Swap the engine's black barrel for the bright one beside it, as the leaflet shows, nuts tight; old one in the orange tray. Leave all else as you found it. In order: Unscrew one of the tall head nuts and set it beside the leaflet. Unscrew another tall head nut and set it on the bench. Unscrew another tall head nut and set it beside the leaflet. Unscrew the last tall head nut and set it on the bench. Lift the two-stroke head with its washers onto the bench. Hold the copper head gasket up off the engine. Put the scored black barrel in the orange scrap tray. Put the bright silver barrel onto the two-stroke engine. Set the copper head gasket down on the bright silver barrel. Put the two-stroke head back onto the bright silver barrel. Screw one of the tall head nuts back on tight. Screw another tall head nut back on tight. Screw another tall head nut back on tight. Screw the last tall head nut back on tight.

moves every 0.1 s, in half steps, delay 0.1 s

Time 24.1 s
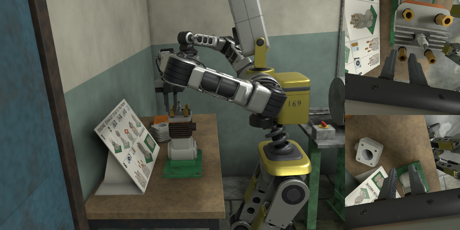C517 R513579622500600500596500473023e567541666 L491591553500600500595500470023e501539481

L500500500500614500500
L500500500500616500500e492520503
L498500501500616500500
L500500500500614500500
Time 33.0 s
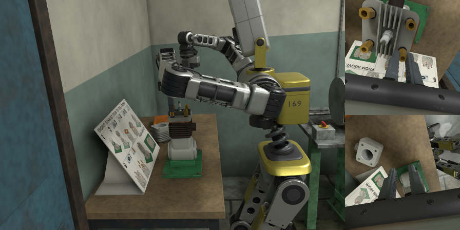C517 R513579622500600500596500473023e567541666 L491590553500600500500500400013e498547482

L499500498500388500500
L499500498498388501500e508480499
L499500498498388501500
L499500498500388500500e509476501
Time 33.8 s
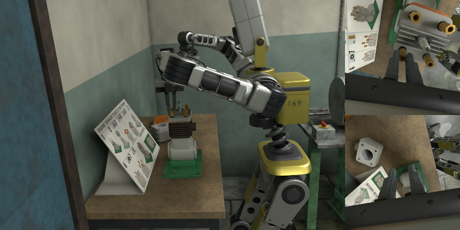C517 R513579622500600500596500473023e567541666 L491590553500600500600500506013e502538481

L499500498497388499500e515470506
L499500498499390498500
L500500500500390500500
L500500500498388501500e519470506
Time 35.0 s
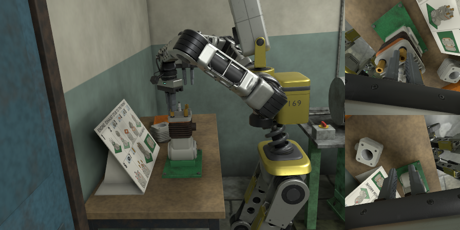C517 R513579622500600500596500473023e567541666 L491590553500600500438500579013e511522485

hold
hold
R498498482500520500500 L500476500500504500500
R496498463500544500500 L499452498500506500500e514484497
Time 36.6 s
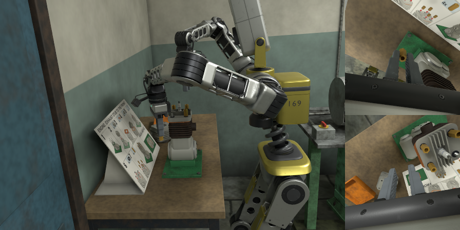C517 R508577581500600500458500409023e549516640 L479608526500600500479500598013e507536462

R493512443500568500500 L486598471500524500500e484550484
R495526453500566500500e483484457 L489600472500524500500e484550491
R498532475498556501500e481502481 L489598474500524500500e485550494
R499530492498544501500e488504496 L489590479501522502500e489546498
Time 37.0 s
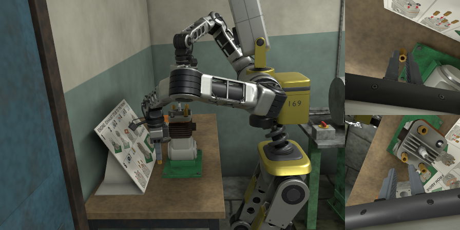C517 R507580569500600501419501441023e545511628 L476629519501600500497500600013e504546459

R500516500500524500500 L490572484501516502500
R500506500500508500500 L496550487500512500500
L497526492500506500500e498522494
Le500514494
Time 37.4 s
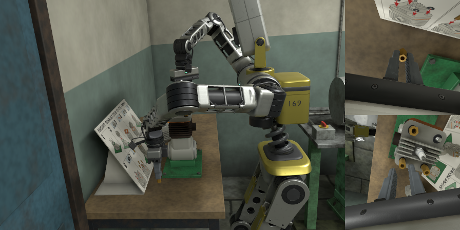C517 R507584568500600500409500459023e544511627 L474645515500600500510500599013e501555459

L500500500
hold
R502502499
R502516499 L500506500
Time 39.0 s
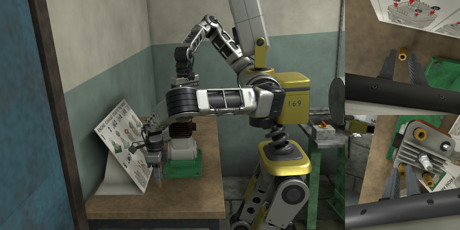C517 R507592568500600500417500444013e540514628 L474647515500600500514500599025e501558458

R500498500500394500500 L522414484500556500497e527452468
R500498500500394500500 L531406479500570500500
R500498500500394500500e482528517 L538406475500574500500
R500498500500392500500 L540406474499572498500
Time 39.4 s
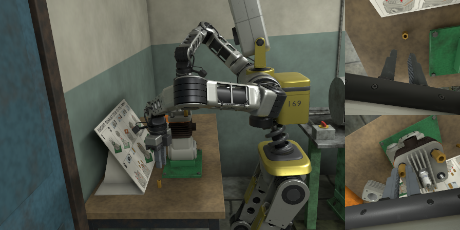C517 R507592568500600500479500402013e535521632 L479628512500600500553500585022e507549451

R500498500500392500500 L540406474499572498500
R500498500498392501500e483528512 L540406474499574498500
R499498498500392500500 L541404471500574500500
R499498498500392500500 L541404471500572500500
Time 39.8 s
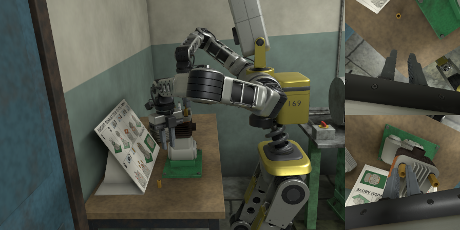C517 R507592568500600500555500417013e532527635 L488608506500600500589500546022e516543442

R499498498499394498500e486528509 L539406472499572498500e541480471
R499498498499394498500 L537408473497570499500e537480479
R501498497497392499500 L538412475497566499500e532486481
R501498497498392501500 L529430480499554498500e523490486
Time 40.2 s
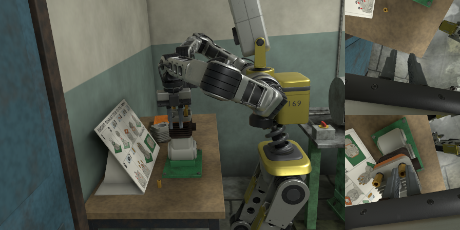C517 R507591568500600501598500480013e528533637 L496588500499600500600501495022e525539435

R501498497500392500500 L520452485499538498500
R501498497499392498500 L512476492499520498500
R501498497499392498500e490522501
R501498497499392498500 L500498500
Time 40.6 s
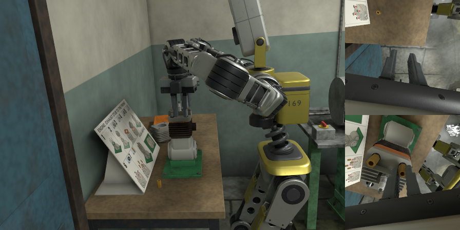C517 R507591568500600500583500555013e525539638 L500579498500600500596500471022e528538433

R502498499500392500500
R502498499500392500500
R502498499500392500500e491518499
R502498499500392500500
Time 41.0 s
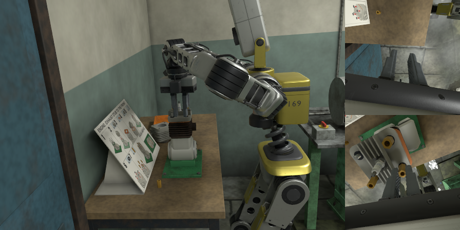C517 R507591568499600500519500598013e523544638 L500579498500600500596500472022e528538433

R502498499500396500500
R502498499500408500500
R502498499502424499510e495508497
R502498499502456499500
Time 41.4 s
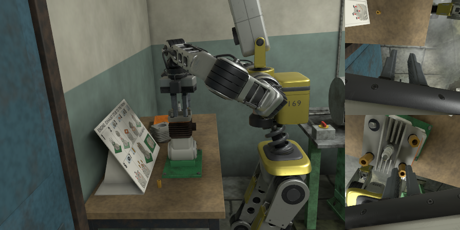C517 R507591568500600500451500587016e521548638 L500579498500600500596500472022e528538433

R502500499500484500500
hold
hold
hold
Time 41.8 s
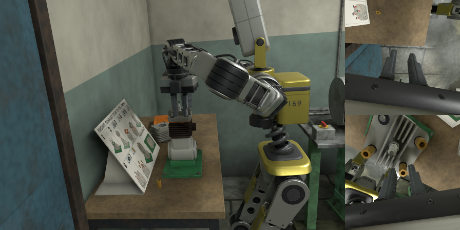C517 R507591568500600500439500580023e521548638 L500579498500600500596500472022e528538433

R500500500500542500500
R498500501500584500500
R500500500500604500500
R500500500499610498500e511474501
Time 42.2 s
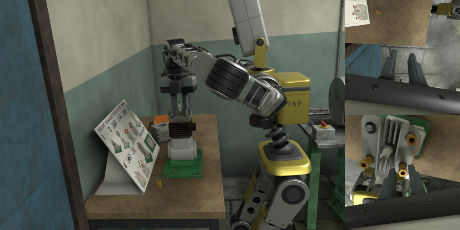C517 R507591568499600500474500597023e522547638 L500579498500600500596500472022e528538433

R500500500500614500500
R500498500500616500500
R500500500500614500500
R500500500500614500500e515472499
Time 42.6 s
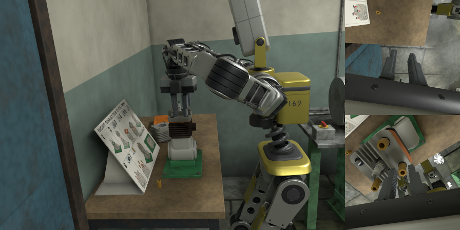C517 R507591568500600500554500584023e524542638 L500579498500600500596500472022e528538433

R500500500500614500500
R500498500500614500500 L500500500
R500500500500614500500e514472497
R500500500500614500500
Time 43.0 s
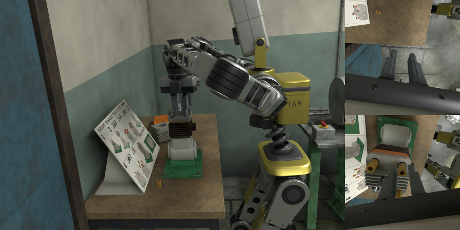C517 R507591568500600500600500506023e527535637 L500579498500600500596500472022e528538433

R500500500500614500500
R500500500500614500500e517470494
R500500500501614502500
R500500500500614500500
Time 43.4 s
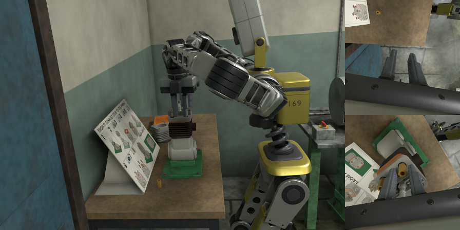C517 R507591568500600500578500438023e529531636 L500579498500600500596500472022e528538433

R500500500500614500500
R500500500500616500500e521466487
R500500500500616500500
R500498500500614500500
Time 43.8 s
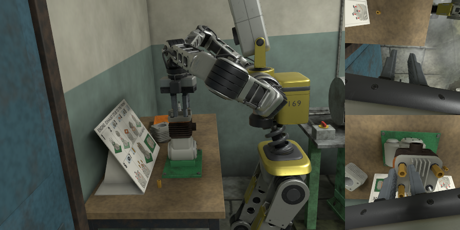C517 R507591568500600500506500400023e533524634 L500579498500600500596500472022e528538433

R500498500500614500500
R500500500500614500500e526462476
R500500500500614500500
R500500500500610500500
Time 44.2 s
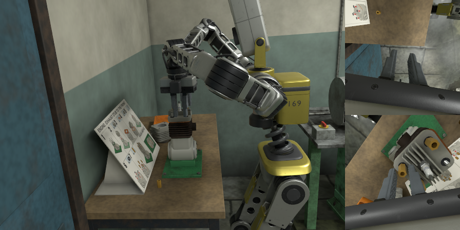C517 R507591568500600500430500429023e538517630 L500579498500600500596500472022e528538433

R500500500500596500500
R500500500500576500500
R500500500500544500500
hold
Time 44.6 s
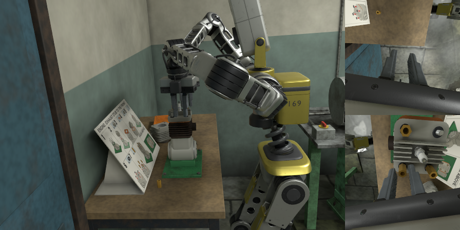C517 R507591568500600500401500485023e543511626 L500579498500600500596500472022e528538433

hold
R500500500500500500483
hold
hold
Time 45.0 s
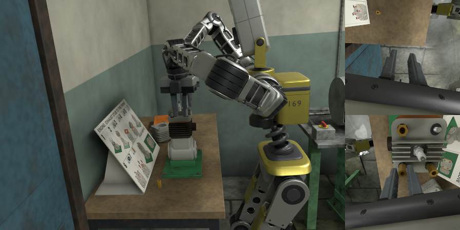C517 R507591568500600500401500488014e543511625 L500579498500600500596500472022e528538433

hold
R500500500502492499500
R500500500502458499500
R500500500500422500500
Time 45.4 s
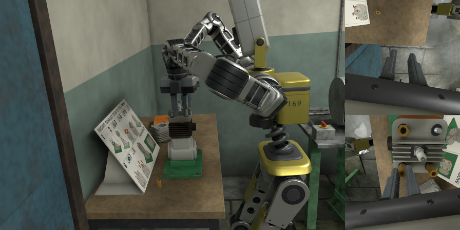C517 R507591568500600500402500483013e543511625 L500579498500600500596500472022e528538433

R500500500498398501500
R500500500500390500500e477532525
R500500500500386500500
R500500500499386498500
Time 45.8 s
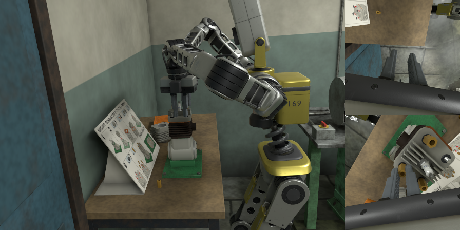C517 R507591568500600500439500420013e538517630 L500579498500600500596500472022e528538433

R500500500499386498500
R500500500500386500500e482530515
R500498500500386500500
R500498500500386500500
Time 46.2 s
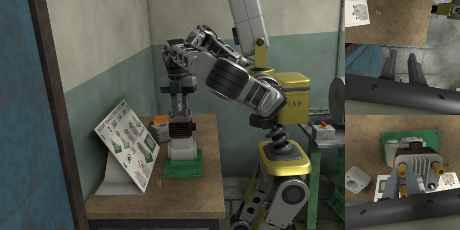C517 R507591568500600500519500402013e533524634 L500579498500600500596500472022e528538433

R500498500500386500500e482528510
R500498500500386500500
R499498498500386500500
R501498497499386498500e485528507
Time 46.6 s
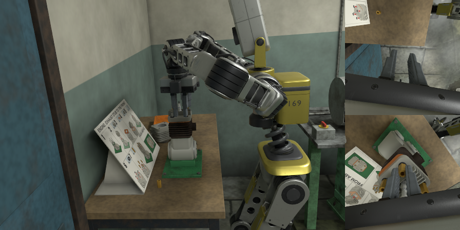C517 R507591568500600500585501448013e530530636 L500579498500600500596500472022e528538433

R501498497499386498500
R501498497500386500500
R502498499500386500500e489524504
R502498499499386498500
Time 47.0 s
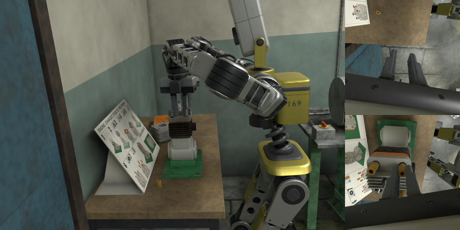C517 R507591568499600500596500528013e526537637 L500579498500600500596500472022e528538433

R502498499499384498500
R502498499499384498500e490522501
R502498499500386500500
R502498499500386500500
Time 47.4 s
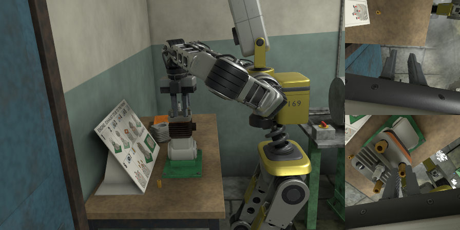C517 R507591568500600500543500590013e524542638 L500579498500600500596500472022e528538433

R502498499499386498500
R502498499499388498500e491520499
R502498499500402500500
R502498499500424500510
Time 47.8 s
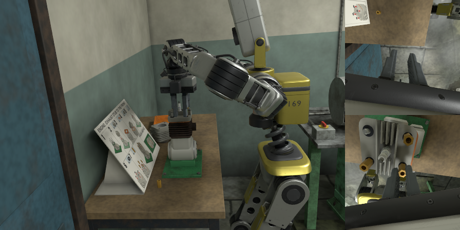C517 R507591568500600500464500593013e522547638 L500579498500600500596500472022e528538433

R502498499500456500500
hold
hold
hold
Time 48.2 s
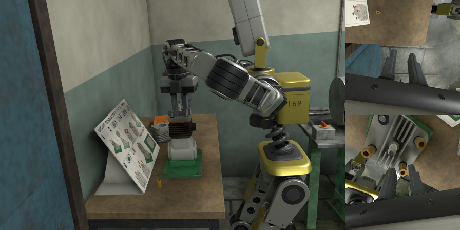C517 R507591568500600500440500580023e521549638 L500579498500600500596500472022e528538433

hold
R500500500500540500500
R500500500500582500500e509478501
R500500500500606500500
R500500500500612500500
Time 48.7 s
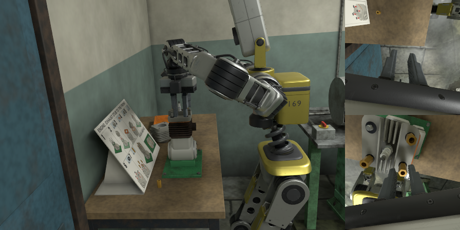C517 R507591568500600500474500597023e521547638 L500579498500600500596500472022e528538433

R500500500500614500500
R500500500500614500500e511476501
R500500500500614500500
R500500500500614500500e515470501
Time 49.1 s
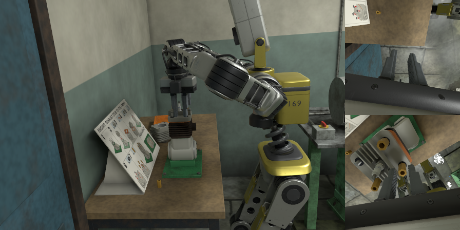C517 R507591568500600500554500584023e523543638 L500579498500600500596500472022e528538433

R500500500500614500500
R500500500500614500500
R500500500498614501500
R500500500500614500500e516470497
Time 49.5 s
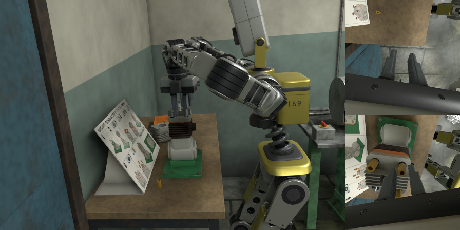C517 R507591568500600500599500516023e526537637 L500579498500600500596500472022e528538433

R500500500500614500500
R500500500500614500500
R500500500500614500500e516470492
R500500500500614500500
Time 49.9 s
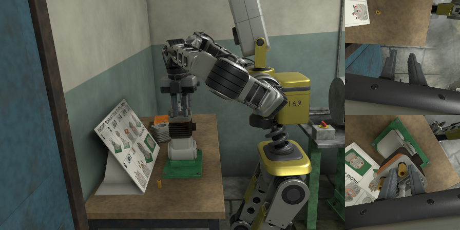C517 R507591568500600500578500438023e529531637 L500579498500600500596500472022e528538433

R500500500501616502500
R500500500500616500500e519468487
R500500500500614500500
R500500500500614500500
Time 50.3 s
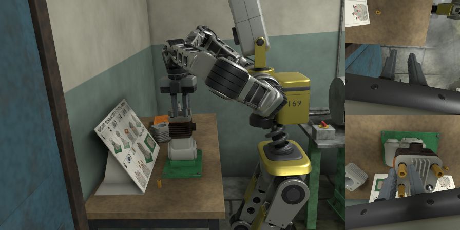C517 R507591568500600500505500400023e533525634 L500579498500600500596500472022e528538433

R500500500500614500500e523466482
R500500500500614500500
R500500500500614500500
R500500500500610500500
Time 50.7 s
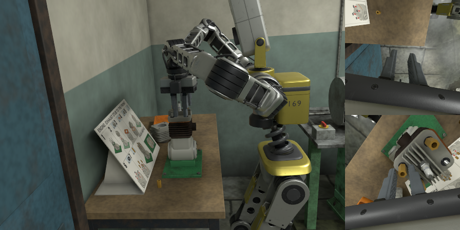C517 R507591568500600500430500429023e538518631 L500579498500600500596500472022e528538433

R500500500500596500500
R500500500500576500500e521474476
R500500500500544500500
R500500500500516500500
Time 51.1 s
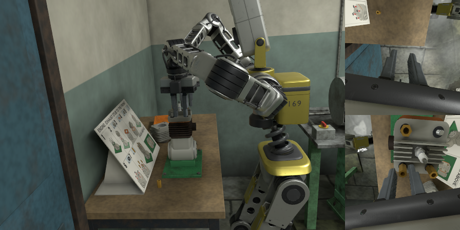C517 R507591568500600500401500485023e542512626 L500579498500600500596500472022e528538433

hold
R500500500500500500483
hold
hold
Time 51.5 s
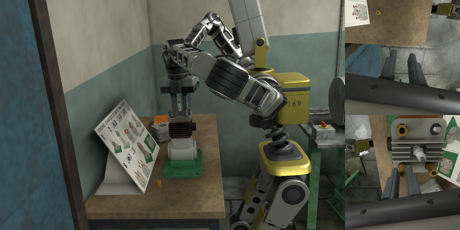C517 R507591568500600500401500489013e543511625 L500579498500600500596500472022e528538433

hold
R500500500500492500500
R500500500500458500500
R500500500500422500500
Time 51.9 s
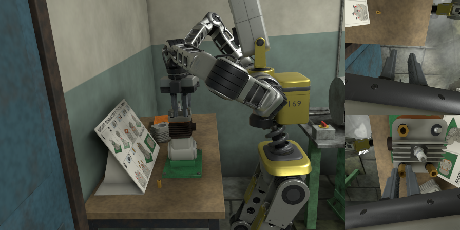C517 R507591568500600500401500483013e543511625 L500579498500600500596500472022e528538433

R500500500500398500500
R500500500500390500500
R500500500500386500500
R500500500500386500500e479530518
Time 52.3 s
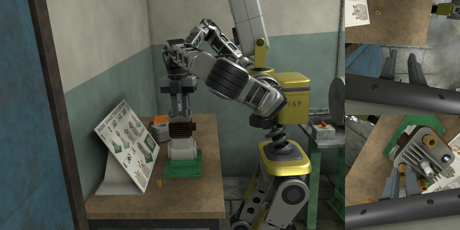C517 R507591568500600500448500415013e537519632 L500579498500600500596500472022e528538433

R500500500500386500500
R500500500500386500500
R500500500500386500500
R500500500500386500500e482530510
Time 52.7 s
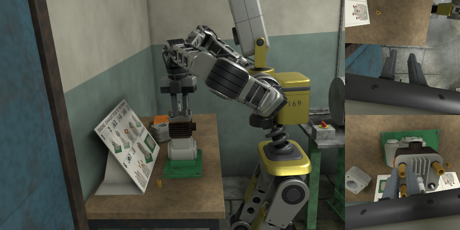C517 R507591568500600500518500402013e533524634 L500579498500600500596500472022e528538433

R500498500500386500500
R499498498500386500500
R499498498500386500500e483528506
R499498498500386500500
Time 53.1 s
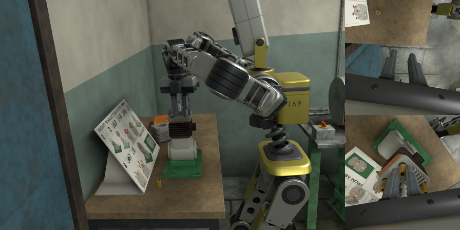C517 R507591568500600500585500448013e529531637 L500579498500600500596500472022e528538433

R501498497500384500500
R501498497500384500500e489524504
R501498497499386498500
R501498497499386498500
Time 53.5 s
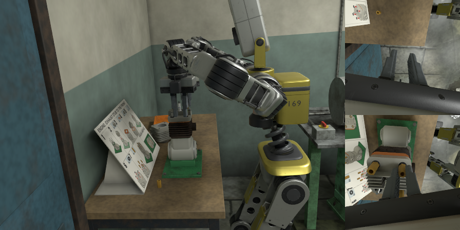C517 R507591568499600500596500529013e526537638 L500579498500600500596500472022e528538433

R501498497500386500500e488524502
R502498499500386500500
R502498499500386500500
R502498499500384500500e489522499
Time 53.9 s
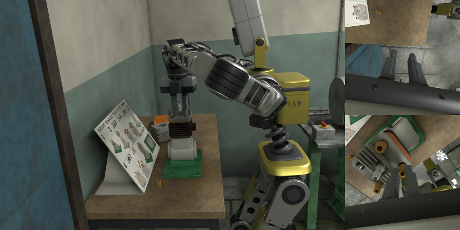C517 R507591568499600500543500590013e524542638 L500579498500600500596500472022e528538433

R502498499500384500500
R502498499500388500500
R502498499500404500500e493516498
R502498499500424500510
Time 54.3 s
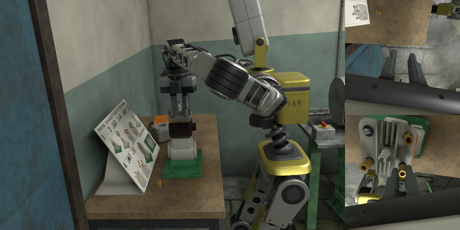C517 R507591568500600500464500593013e521548638 L500579498500600500596500472022e528538433

R502498499500456500500
hold
hold
hold
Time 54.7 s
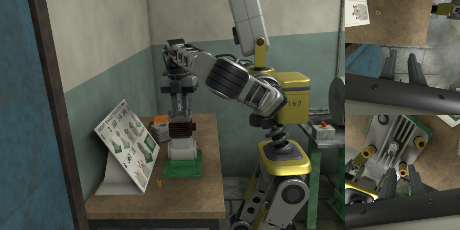C517 R507591568500600500440500580023e521549638 L500579498500600500596500472022e528538433

hold
R500500500500538500500
R500500500500578500500
R500500500500600500500e509478501
R500500500500604500500
